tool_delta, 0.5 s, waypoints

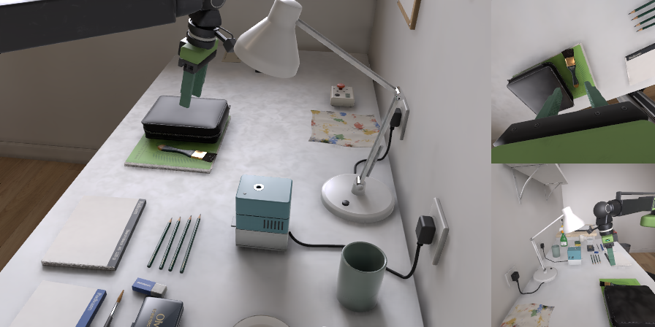R -134 474 1005, -23 97 8, -34 0 -94, 54. Camera 654, 0 56 83, 100 0 0

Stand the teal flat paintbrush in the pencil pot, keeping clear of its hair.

R526500604500499500500
